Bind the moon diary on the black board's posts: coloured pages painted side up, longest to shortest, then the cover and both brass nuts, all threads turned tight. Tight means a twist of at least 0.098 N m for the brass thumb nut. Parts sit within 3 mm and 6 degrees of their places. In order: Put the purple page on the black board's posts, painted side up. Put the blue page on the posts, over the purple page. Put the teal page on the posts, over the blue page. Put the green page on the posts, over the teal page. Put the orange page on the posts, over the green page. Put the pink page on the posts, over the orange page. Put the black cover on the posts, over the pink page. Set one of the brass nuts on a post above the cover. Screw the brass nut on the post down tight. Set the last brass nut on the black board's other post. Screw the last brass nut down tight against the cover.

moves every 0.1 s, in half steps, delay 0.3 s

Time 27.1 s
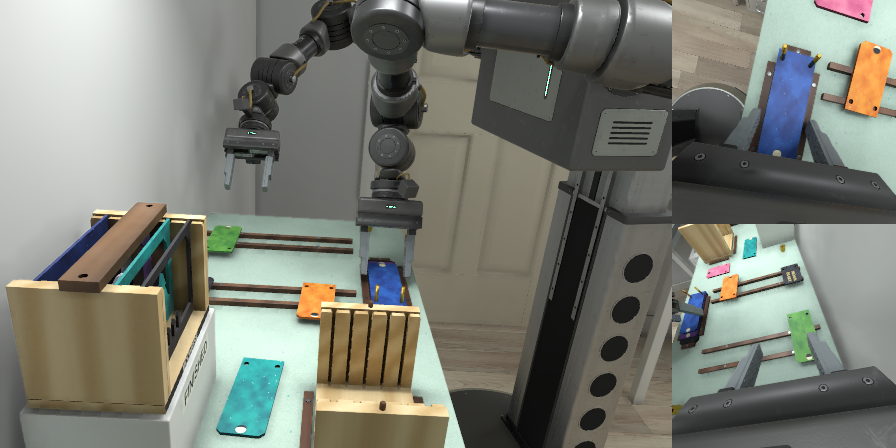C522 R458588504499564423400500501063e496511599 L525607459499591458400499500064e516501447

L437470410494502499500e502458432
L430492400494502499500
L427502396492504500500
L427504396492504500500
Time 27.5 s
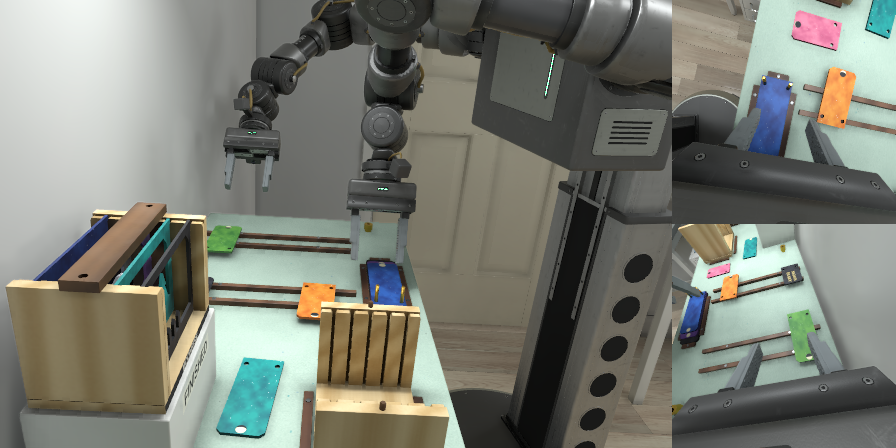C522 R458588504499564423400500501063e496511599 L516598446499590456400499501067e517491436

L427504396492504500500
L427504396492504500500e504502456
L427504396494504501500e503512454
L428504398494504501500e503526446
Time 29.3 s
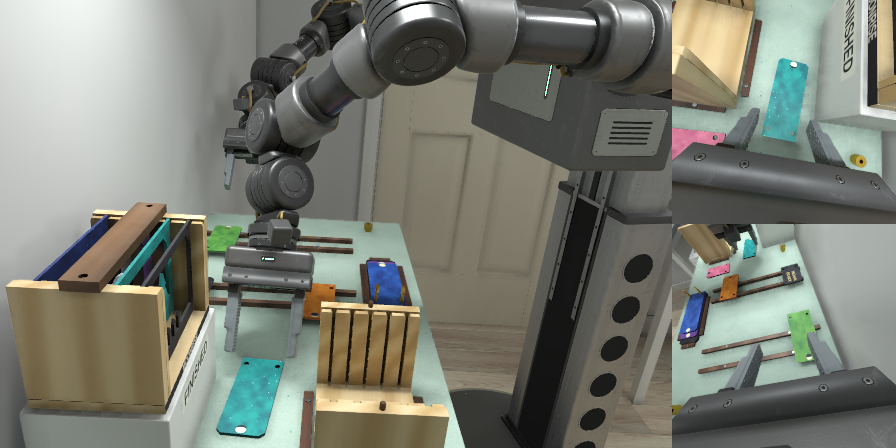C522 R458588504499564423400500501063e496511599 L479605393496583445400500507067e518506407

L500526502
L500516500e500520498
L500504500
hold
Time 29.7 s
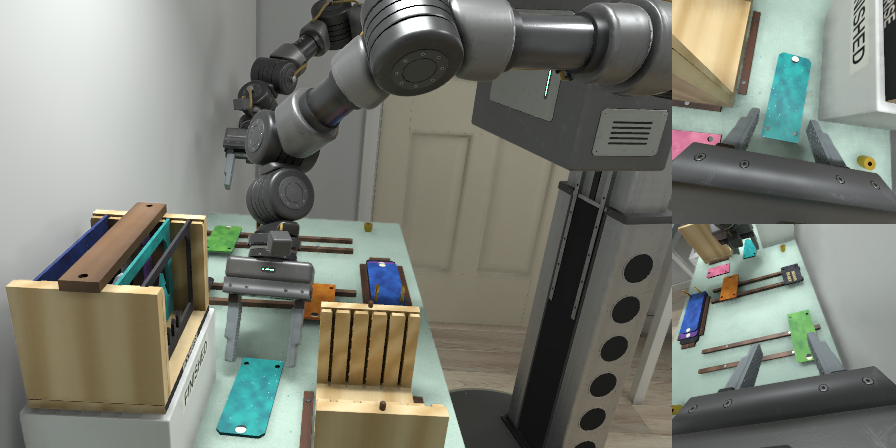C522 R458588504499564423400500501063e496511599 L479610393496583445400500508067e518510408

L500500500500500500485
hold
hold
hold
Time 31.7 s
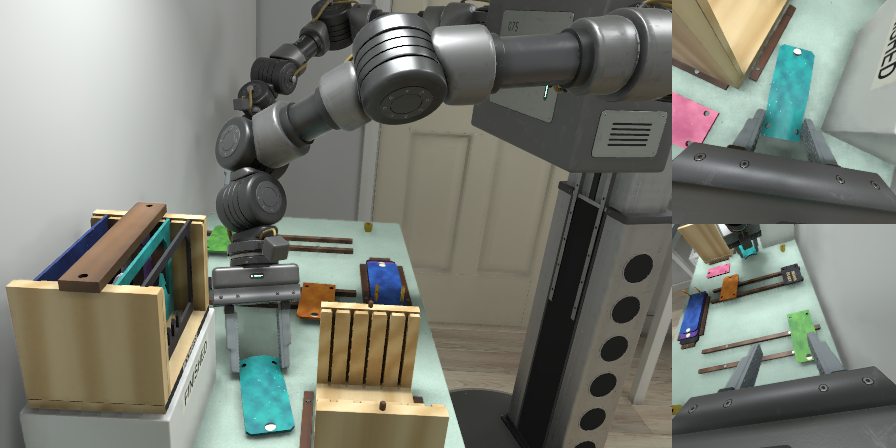C522 R458588504499564423400500501063e496511599 L479612393513583446403500476059e517519416

L501476506500502500500
L508456515502508501500
L523452544506524501500
L538458571511540502500
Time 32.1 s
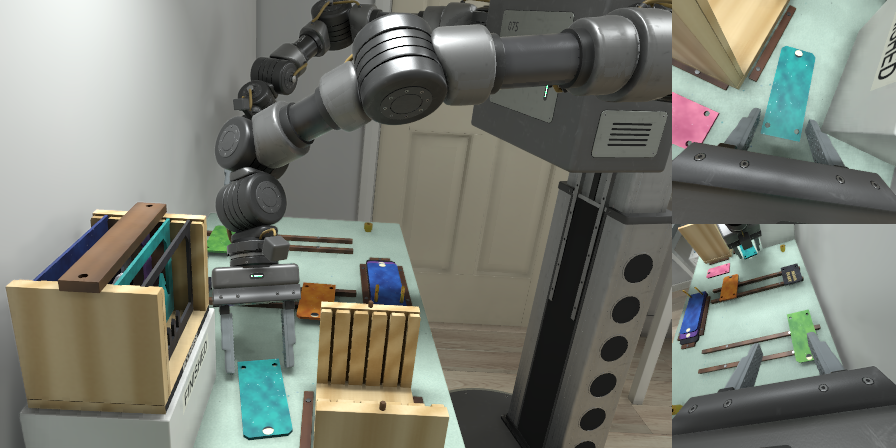C522 R458588504499564423400500501063e496511599 L479611394513583446403500476064e517517415

L535456566513554501500
L520448538512566497500e521422452
L502442508507574496500e529420443
L490440484505576497500e540426428
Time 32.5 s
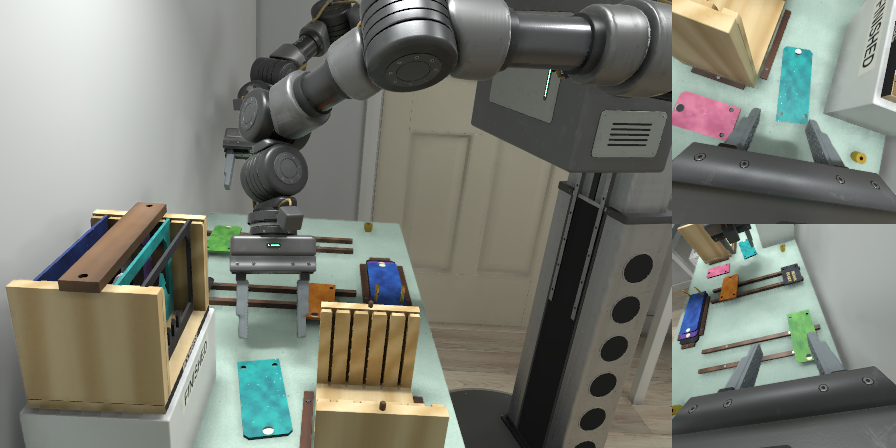C522 R458588504499564423400500501063e496511599 L485601404501586449400499498064e519503406

L480436468504576499500e553434413
L473432457502576500500e569452393
L472436453502576500500e579484378
L474444453501576498500e588504378
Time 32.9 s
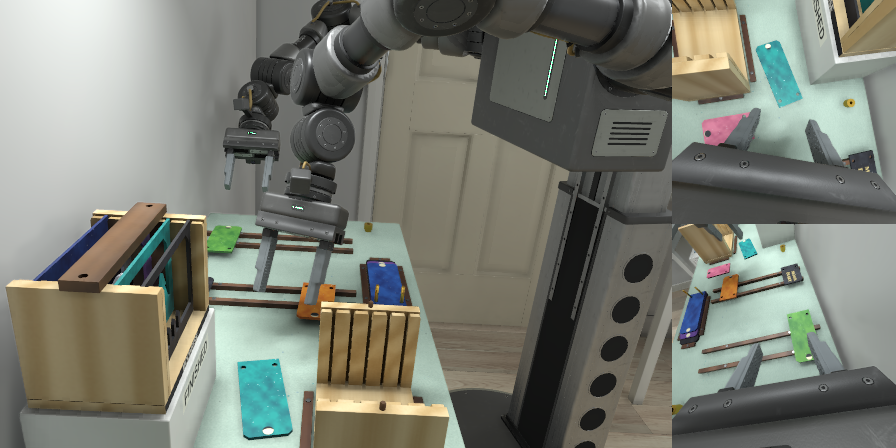C522 R458588504499564423400500501063e496511599 L484589405477589460413500550064e527487392

L478456454500578498500e586506397
L484472459500578500500e582508414
L488486466500576500500e572512431
L492502469500578498500e562518444
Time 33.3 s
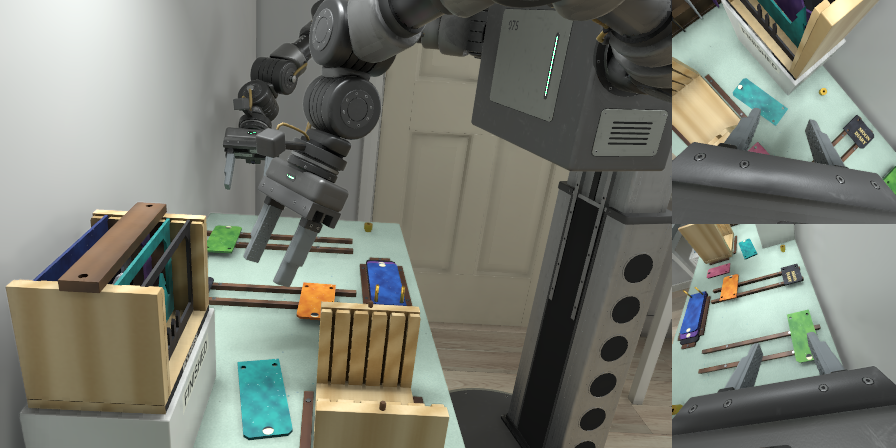C522 R458588504499564423400500501063e496511599 L479576395460589479453500588064e545485368

L498518474500578498500e548540453
L504530474500578500500e538546462
L509542477500576500500
L512552481500576498500
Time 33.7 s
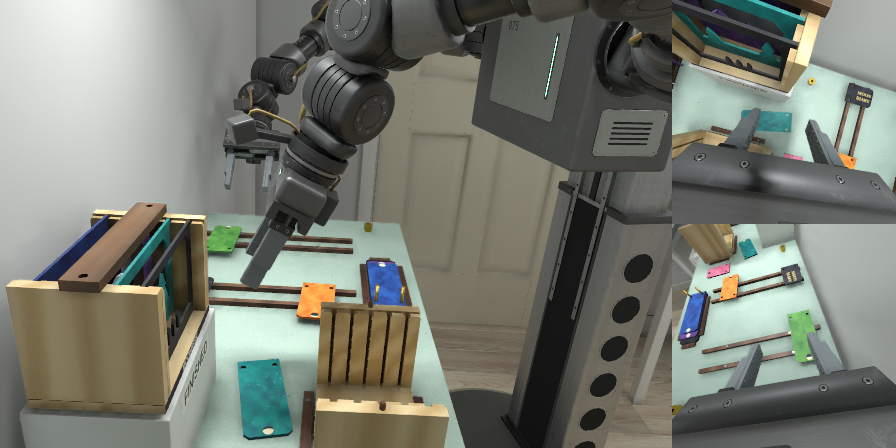C522 R458588504499564423400500501063e496511599 L477574388456590503507500600064e558490356

L515562484500578498500e486544501
L515566486500578500500
L517572484498578500500e462542522
L515574484498576500500e448542533
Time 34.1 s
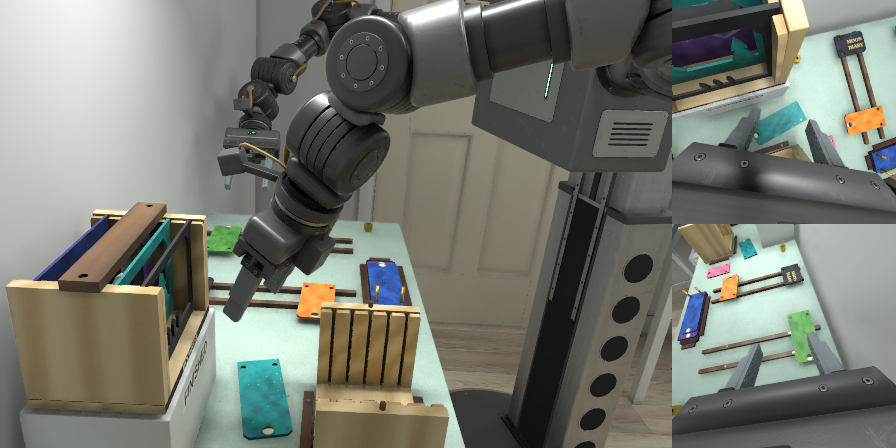C522 R458588504499564423400500501063e496511599 L479584383465590526559500580064e559498353

L514568490498560499500
L509556496498540499500
L505536497500522500500
L503516497500508500500
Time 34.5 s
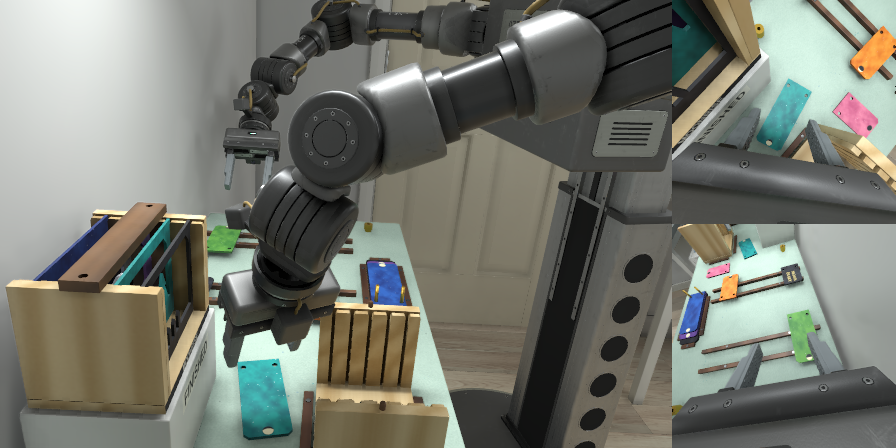C522 R458588504499564423400500501063e496511599 L482599380484590540593500537064e550506359

hold
hold
hold
hold
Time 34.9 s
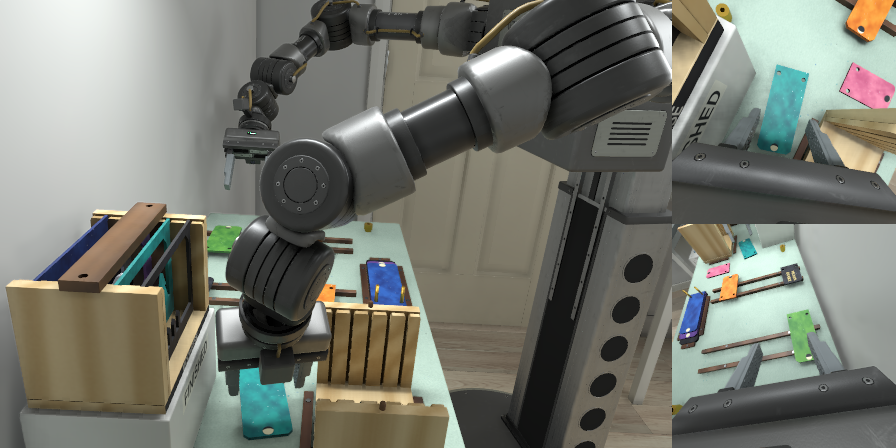C522 R458588504499564423400500501063e496511599 L483606379490591541597499524064e546509362

hold
L500514498500504500500
L497528495500506502500
L497532497
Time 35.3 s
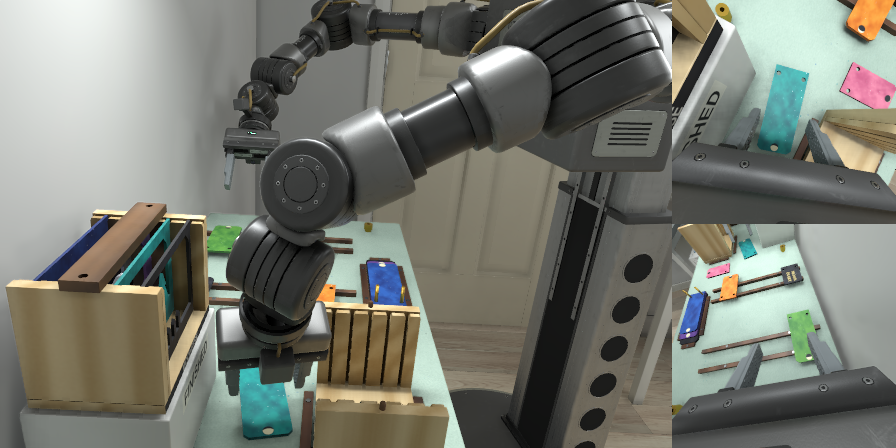C522 R458588504499564423400500501063e496511599 L483606379490591541597500524064e546509362

L500526498
hold
hold
L500500500500500500488
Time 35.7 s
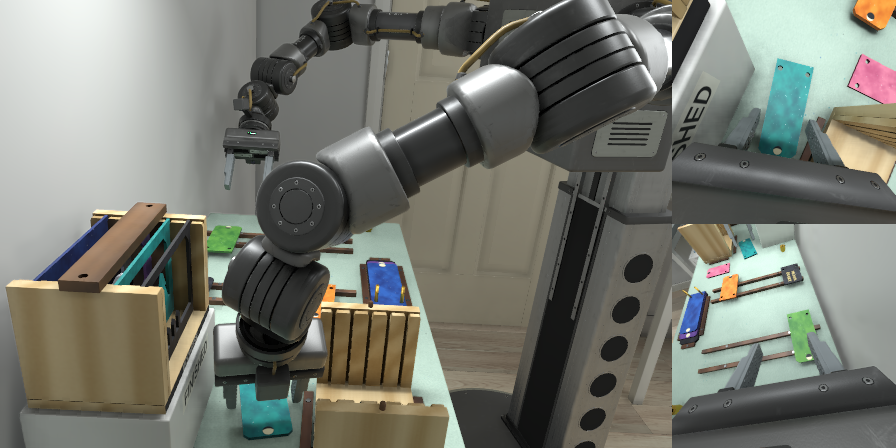C522 R458588504499564423400500501063e496511599 L482611379491591542598500521064e545514363

hold
hold
L500500500
hold
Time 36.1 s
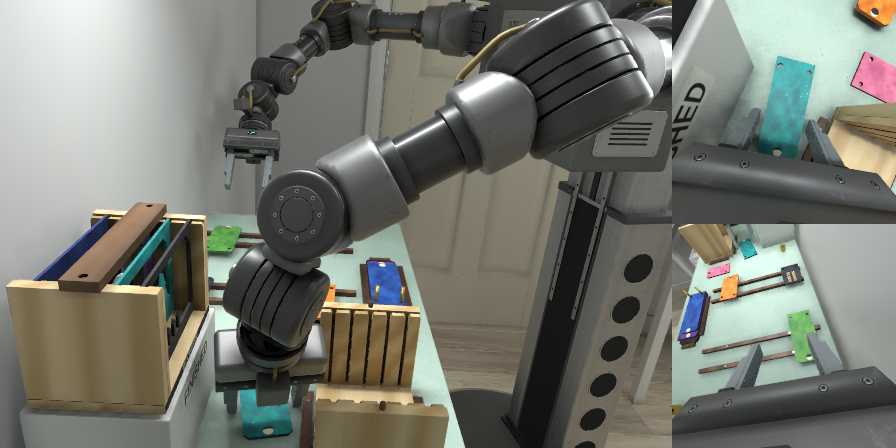C522 R458588504499564423400500501063e496511599 L482612379491590542598500521060e544514364

L500500500500500500497
hold
hold
hold
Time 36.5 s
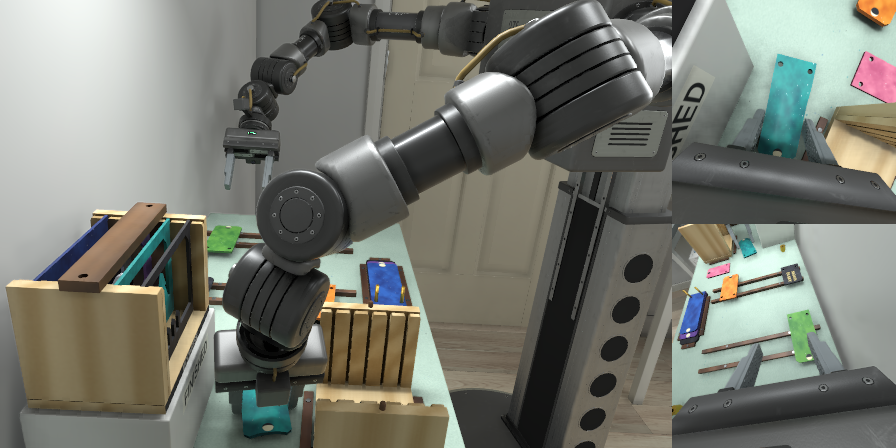C522 R458588504499564423400500501063e496511599 L482612379491590542598500521051e544514364

hold
L500474502500498500500
L498448511500492500500
L491424541500472500500
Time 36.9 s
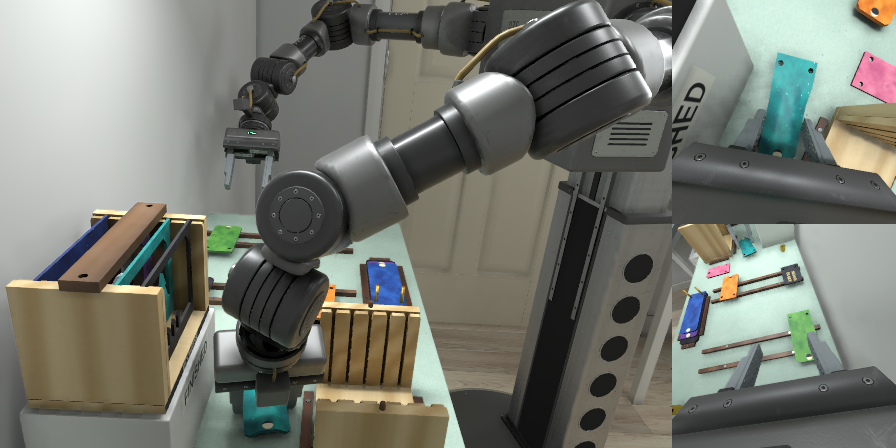C522 R458588504499564423400500501063e496511599 L482612379491590542598500521051e544514364

L489416575500450500500
L491418597500434500500
L495432606500428500500
L506454616500424500500
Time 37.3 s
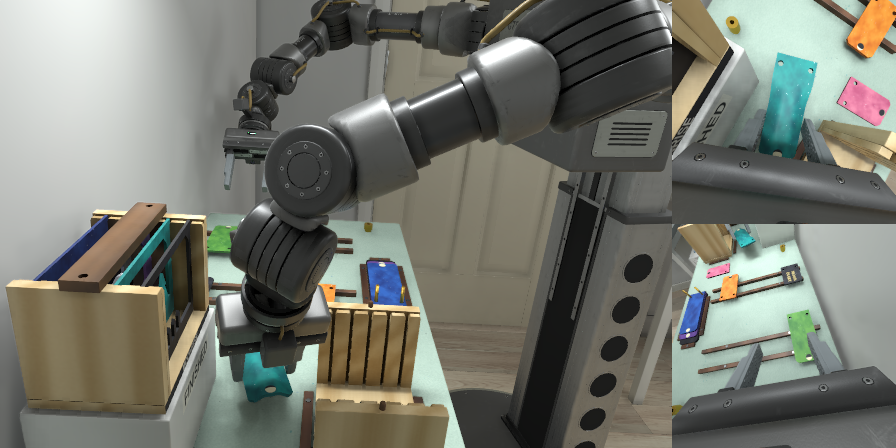C522 R458588504499564423400500501063e496511599 L481598387483591539591500541051e551505358

L517472619500424500500e473486523
L529490610502422500500e452490540
L534502597502422500500e436490559
L536510580502422500500
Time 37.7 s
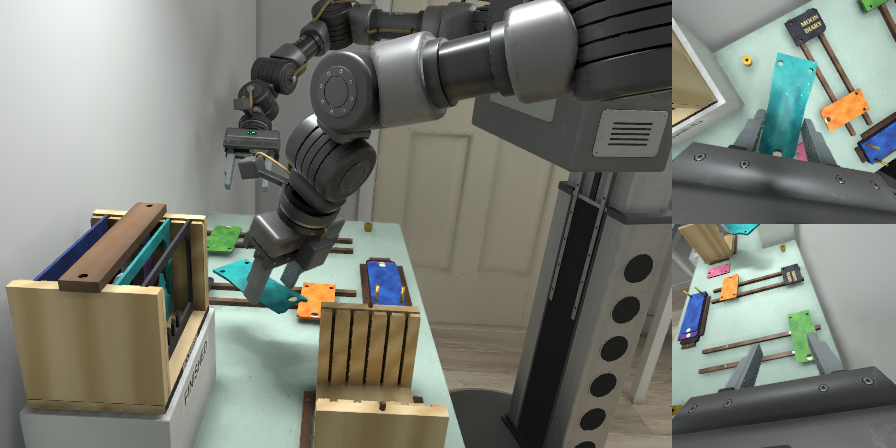C522 R458588504499564423400500501063e496511599 L482587411465591524557501582051e551502358

L535512568500422500500
L533514560500422500500
L532516556500422500500e416470644
L533518552500420500500e426450668
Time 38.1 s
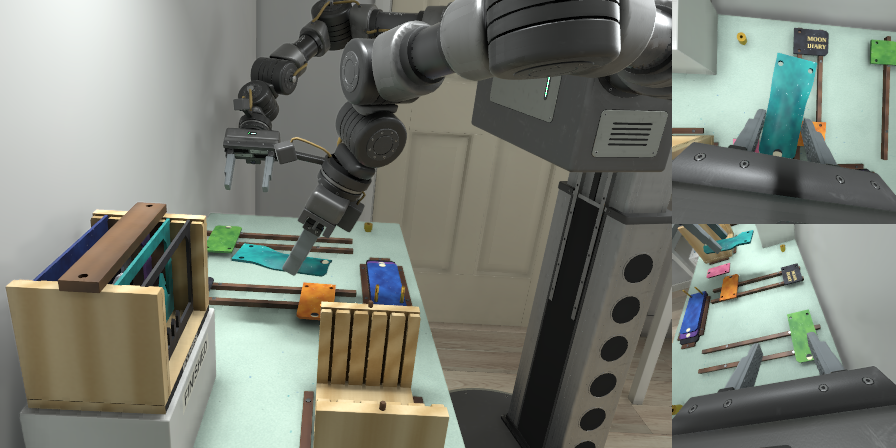C522 R458588504499564423400500501063e496511599 L489589428458591502505500600051e536500374

L534518547500420498500e444446676
L533518543500422498500e464468657
L534518545500420500500e478480639
L534518545500420500500e487500616
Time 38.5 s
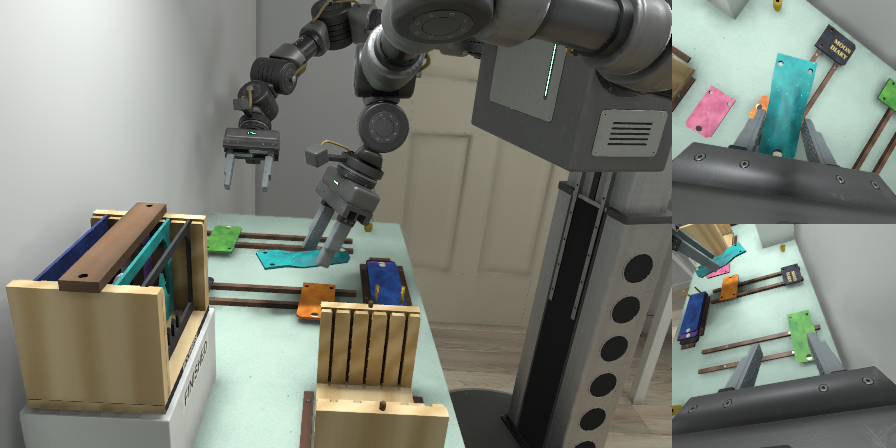C522 R458588504499564423400500501063e496511599 L496592440463591479451500587051e520492406

L534518545500422500500e492518593
L536518545500424500500e497516581
L533520543500426500500e500516566
L525516535500442500500
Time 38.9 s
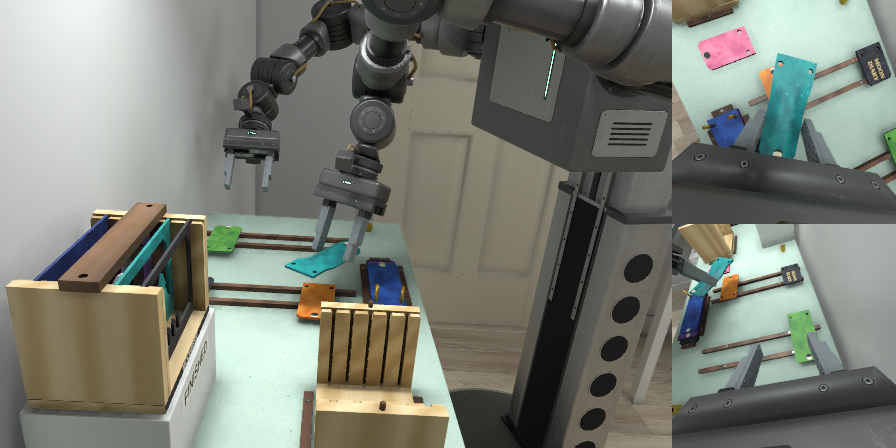C522 R458588504499564423400500501063e496511599 L503596449480591463411500546051e517491432

L516512523500462500500
L509508512500478500500
L505504505502490500500
L502502501
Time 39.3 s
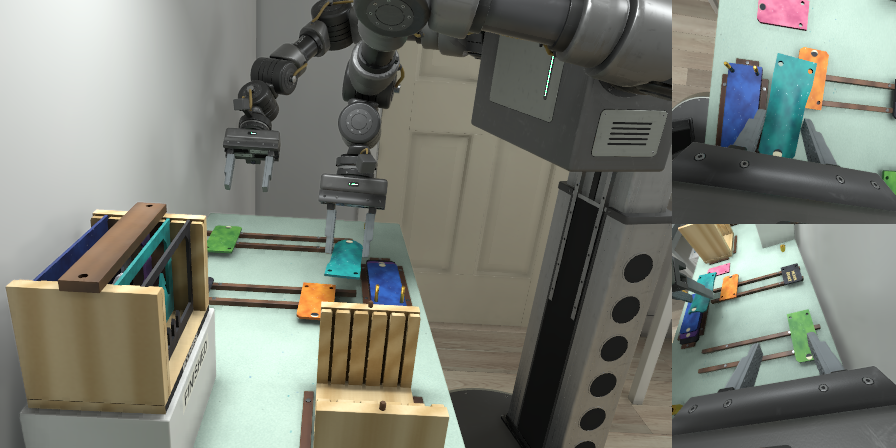C522 R458588504499564423400500501063e496511599 L508599457498590457400500505051e516496442

hold
hold
hold
hold
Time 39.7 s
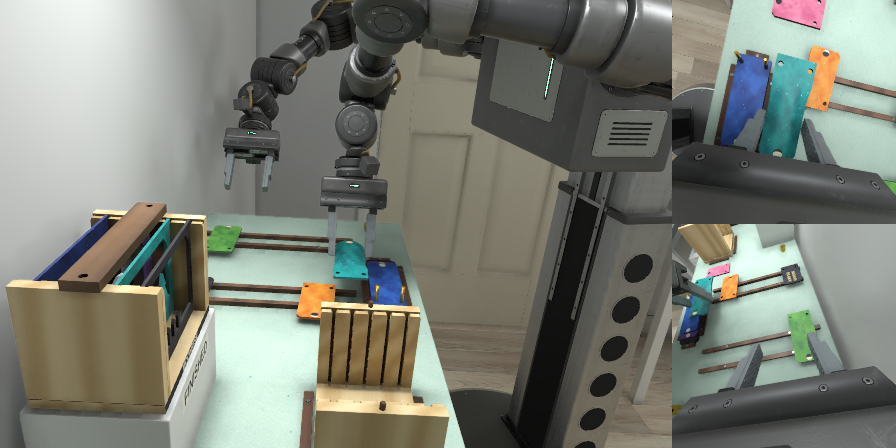C522 R458588504499564423400500501063e496511599 L509600457500591458400500501051e516497442

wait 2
L516502498
L532504496
L550504494499500502500e503490512
L560506494e505484519
L556504495e503492514
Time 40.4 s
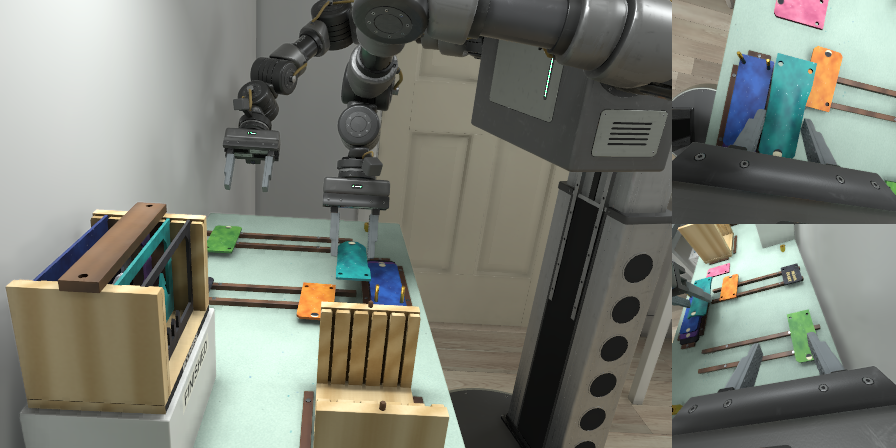C522 R458588504499564423400500501063e496511599 L512601457500591458400500501051e516497441

L542504496
L524502496
L512502497
L506504499
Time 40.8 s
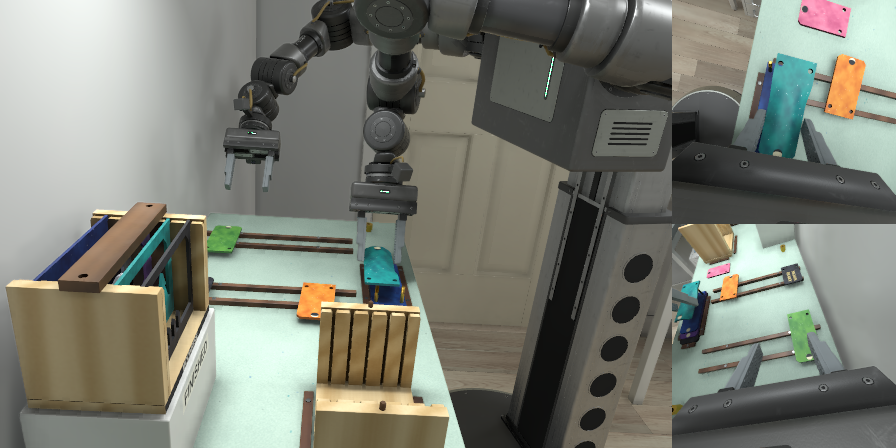C522 R458588504499564423400500501063e496511599 L523602456498590457400498501051e517495444

L502508501
L500510500
L500510498
L500512498
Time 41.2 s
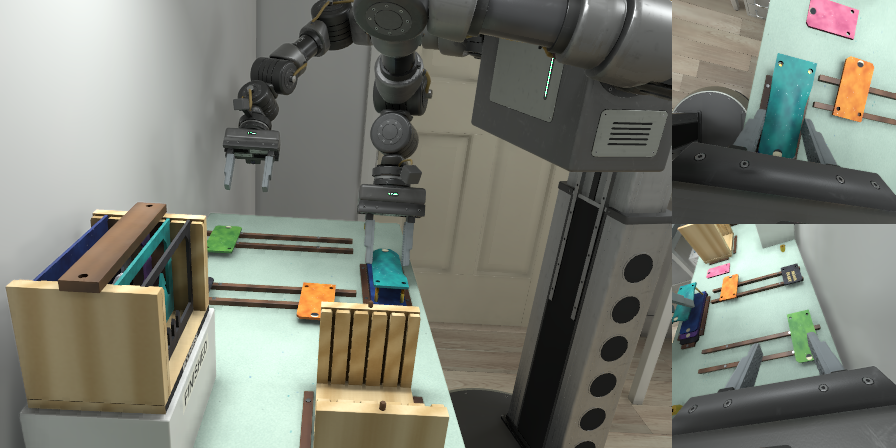C522 R458588504499564423400500501063e496511599 L525603456499590457400499501051e516496444

L500514500
L500518500
L502520500
L502514500
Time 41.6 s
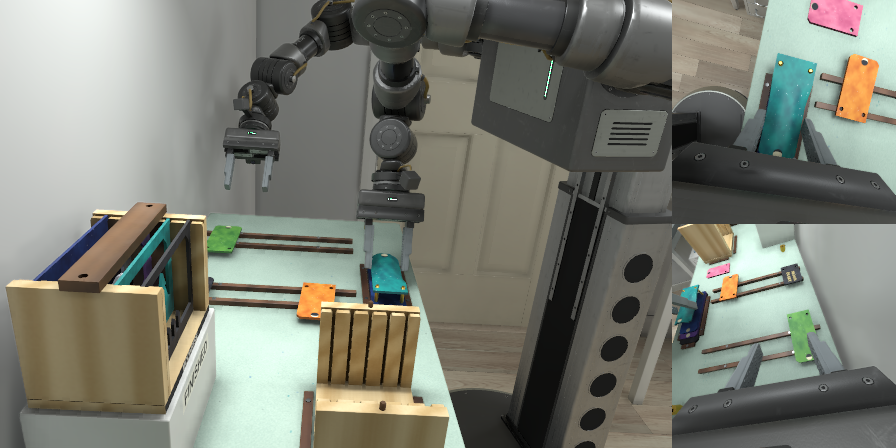C522 R458588504499564423400500501063e496511599 L525605456499590457400499501051e516499444

L500506500
hold
hold
L500500502500500500513
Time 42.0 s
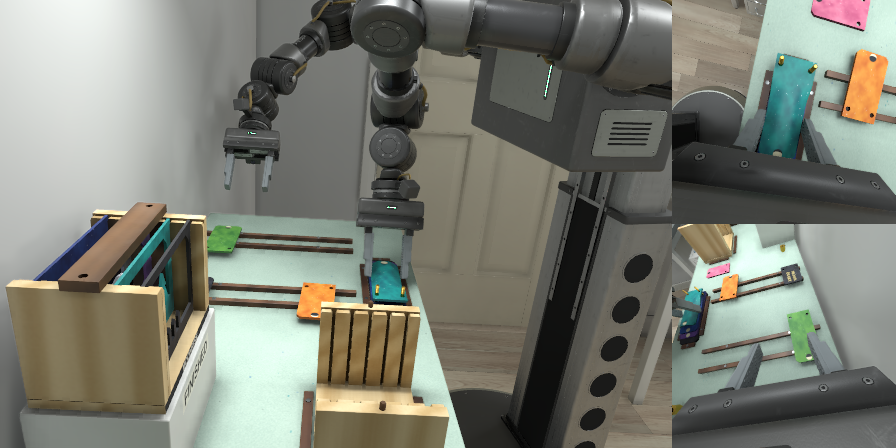C522 R458588504499564423400500501063e496511599 L525608456499590457400499501051e516502445

hold
hold
hold
R500502498500500500503 L500496498
R491514490 L500474498
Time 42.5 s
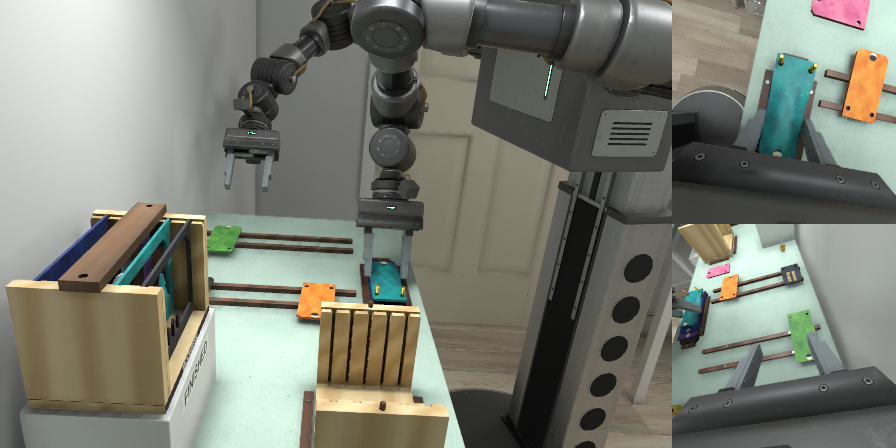C522 R458588504499564423400500501063e496511599 L525608456499590457400499501059e516502445

R483530480 L497452497500506500500
R474548467498500500500 L490448486500532500500
R468558461 L482456476500556500500
R471550466 L474474469500570500500e506458482
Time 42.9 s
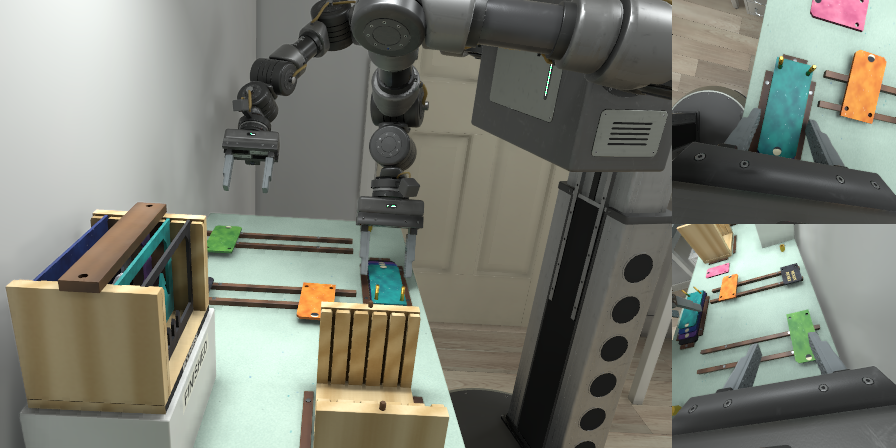C522 R457590503499564423400500501066e495514596 L525605456498590457400499501064e516497444

R480534476 L471490466500574500500
R491516488 L468494462500576500500
R499506496500500500500 L461490458500574500500
L447476443500574500500
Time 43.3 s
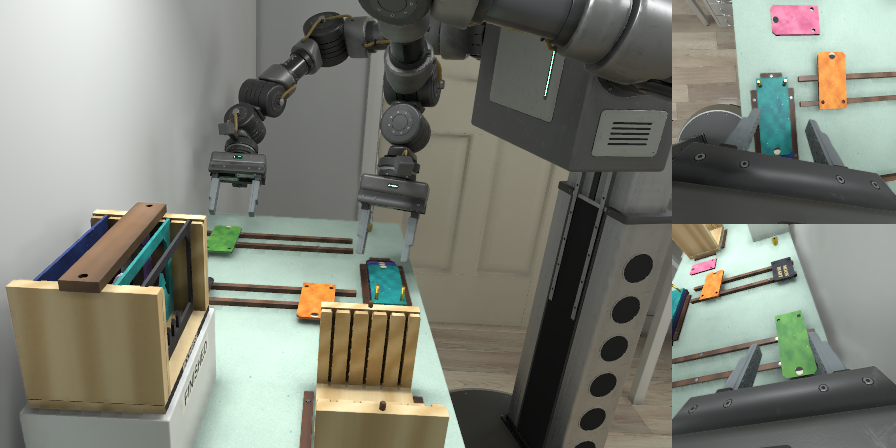C522 R450601496500563423400500500066e492522586 L520597451481591462409499542064e517489439

R500500500 L437466435500572498500e527478331
L437464435500572498500e545494306
L446468445500572500500
L458474461500574502500
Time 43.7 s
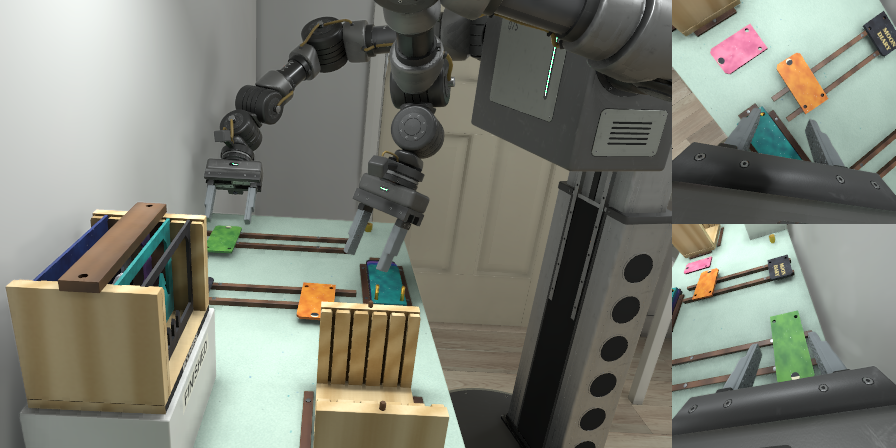C522 R450602495500563422400500500066e492523585 L511593440465591477444499583064e520484414

L469482475498576500500
L477490483498578500500
L483494488500576500500e566526408
L486496491502576501500e557522431
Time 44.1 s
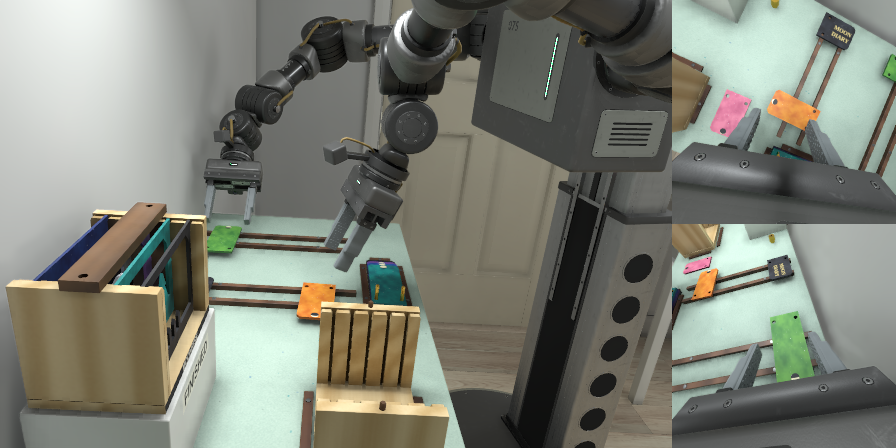C522 R450602494500563423400500500066e492523585 L500587430458591498493499600064e534487380

L488498495500576502500
L488498495500578500500
L489498497500576500500
L488498495500576500500
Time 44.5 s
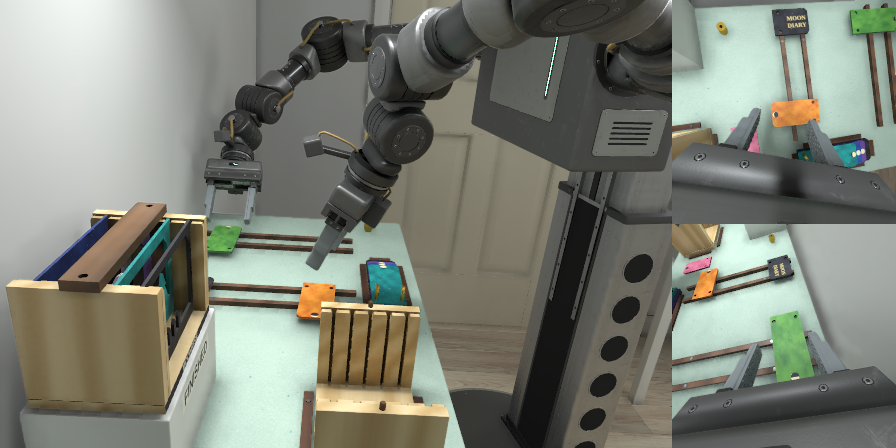C522 R450602494500563423400500500066e492523585 L496586427463591520547500588064e546492364

L490498494500574500500
L493498496500560502500
L493498498500544502500e490502509
L498498499500524500500
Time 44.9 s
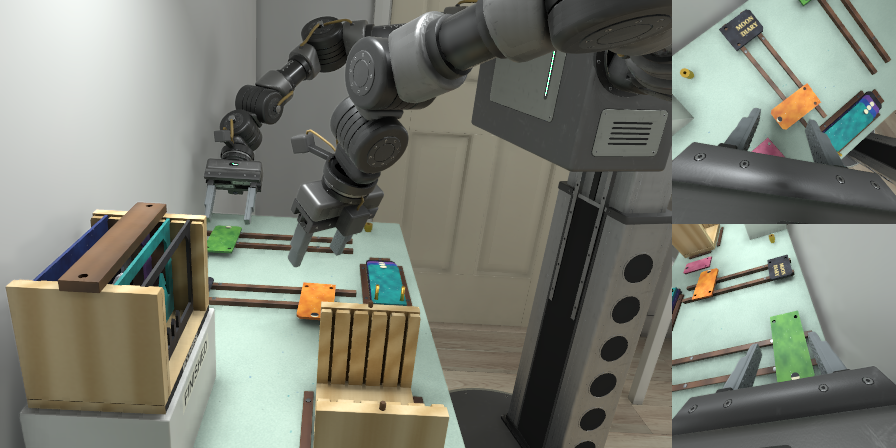C522 R450602495500563423400500500066e492523585 L494586426479591537586500550064e548493363

L500498500
hold
hold
R496514501
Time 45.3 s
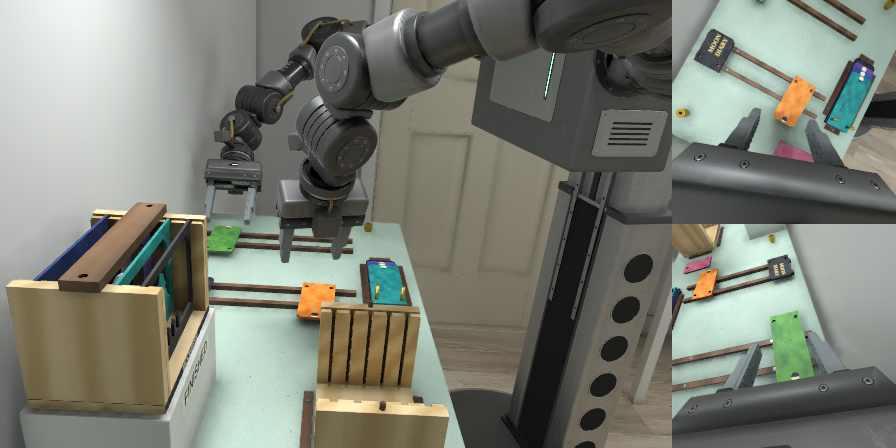C522 R450602495500563422400500500066e492523585 L493585426489590541597500525064e546493364

R492530502498500500493
R494534501
R498526500
R500514498
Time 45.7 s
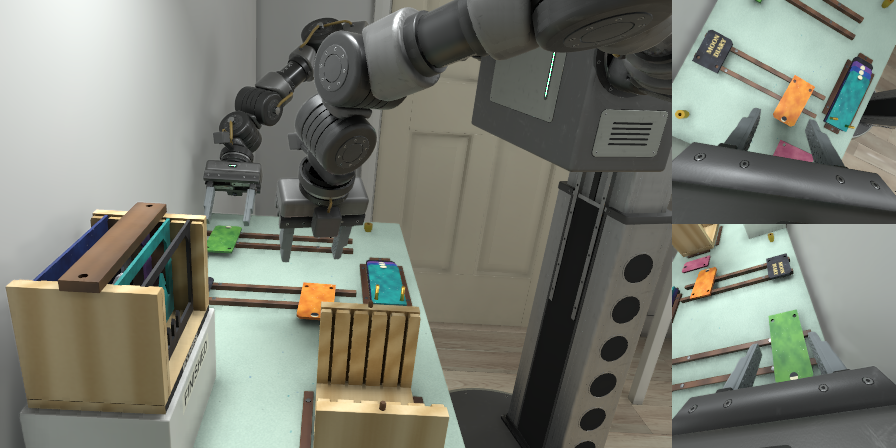C522 R449605495500563422400500500066e492525584 L493585426489591541597500525064e546493364

hold
R500500500
R500500502500500500492
hold
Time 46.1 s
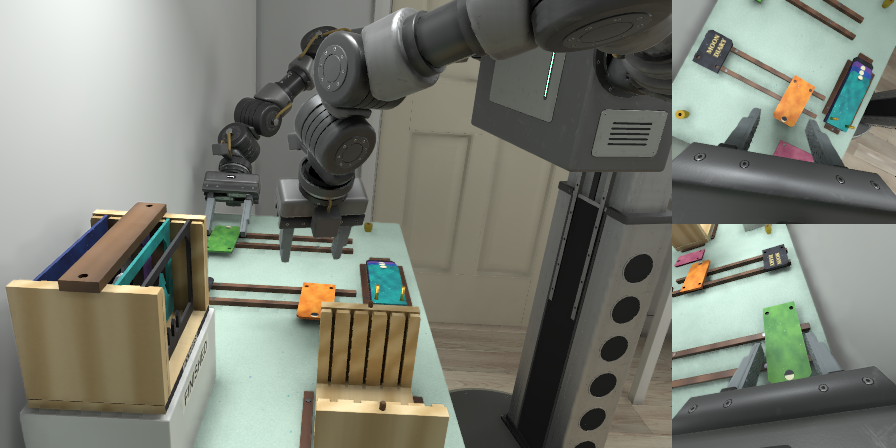C522 R449609495500562422400500500059e492528583 L493585426489591541597500525064e546493364

hold
hold
R512484499
R530468497
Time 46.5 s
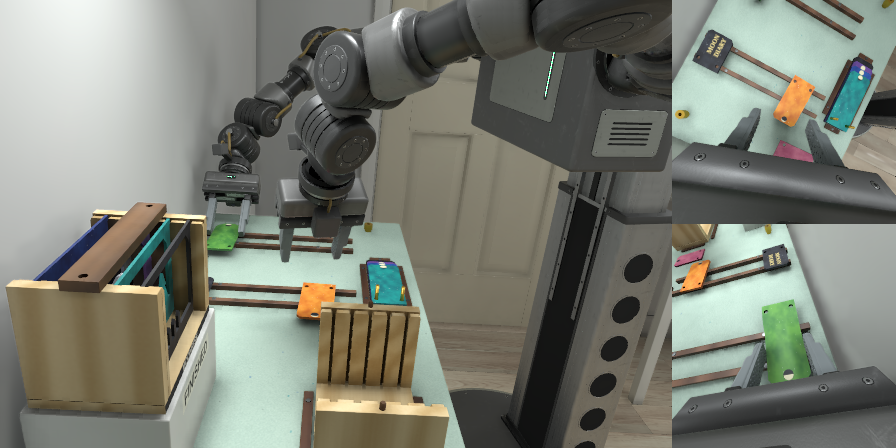C522 R449609495500562422400500500052e492528583 L493585426489591541597500525064e546493364

R565466495
R597476491
R612482479
R617486465e504488516
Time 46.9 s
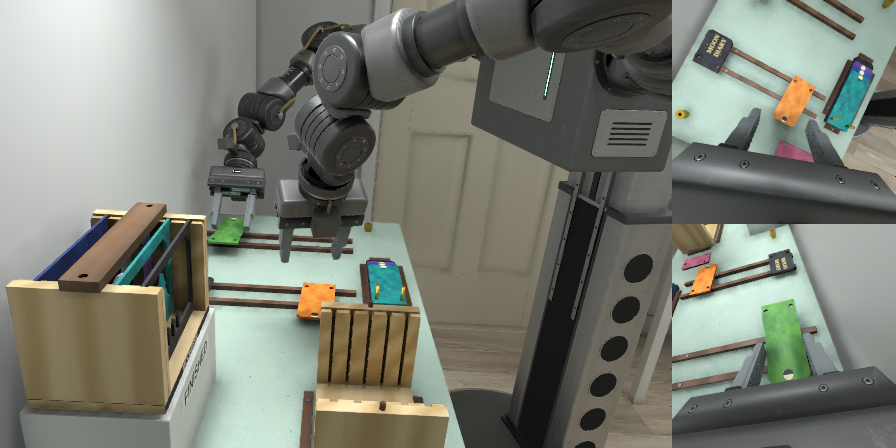C522 R456604494499563422400500500052e493524588 L493585426489591541597500525064e546493364

R611488448e496494491
R605488433e491508473
R599490426e488516458
R599490424
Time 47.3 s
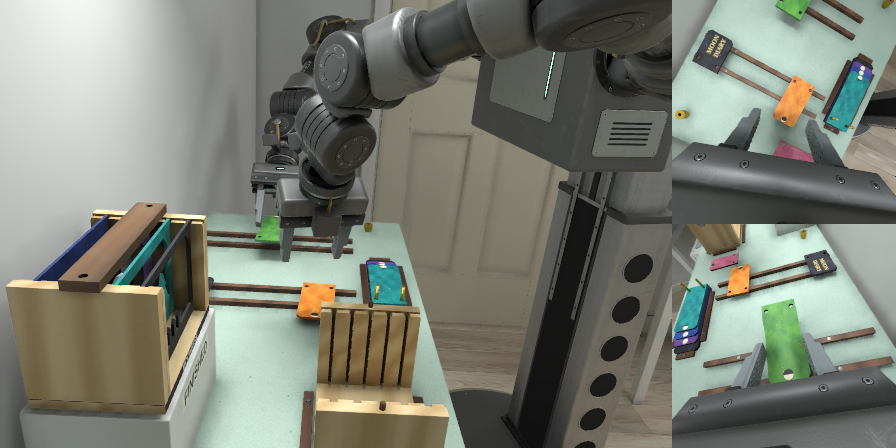C522 R479601488499563422400499501052e494522592 L493585426489591541597500525064e546493364

R600492430
R606494437
R607494449
R604498462e496528441
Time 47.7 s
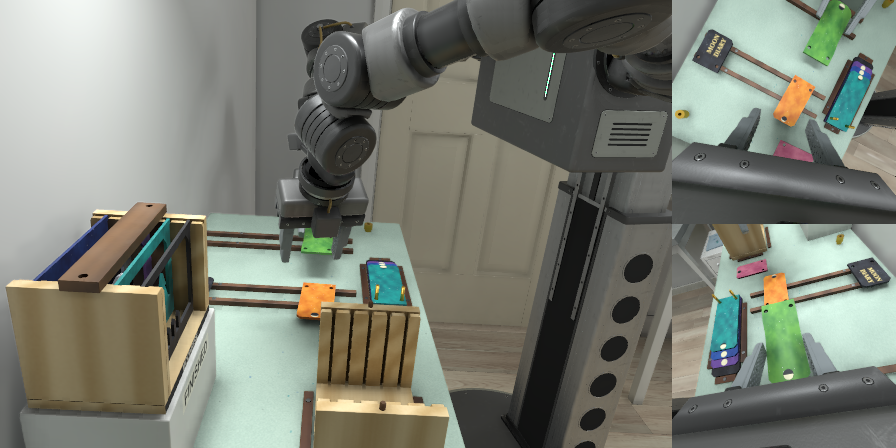C522 R501599472499563422400500500052e492526582 L493585426489591541597500525064e546493364

R577502477
R550504486
R525504492
R512502497
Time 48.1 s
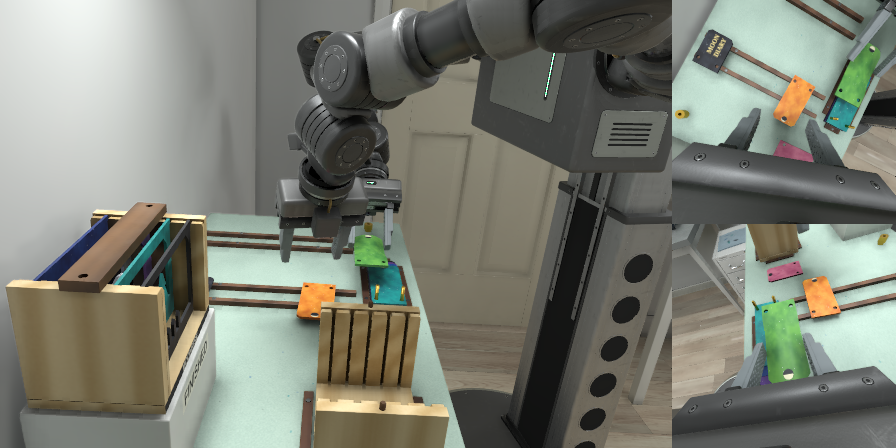C522 R521599464499563422400500501052e491532570 L493585426489591541597500525064e546493364

hold
hold
hold
hold
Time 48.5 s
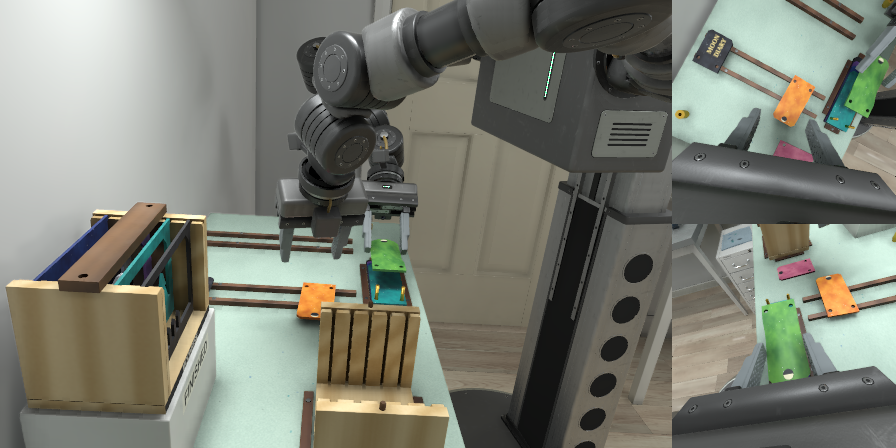C522 R525599463500562422400500500052e491534568 L493585426489591541597500525064e546493364

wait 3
R500502484
R500506467
R500508459
R500506459502502501500
R499502471
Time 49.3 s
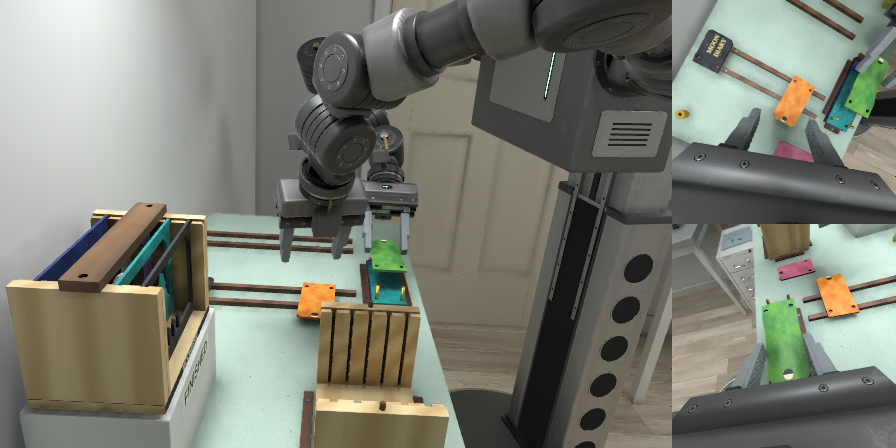C522 R525599461500562422400500500052e491534565 L493585426489591541597500525064e546493364

R499502486
R499504496
R500508500
R500510500
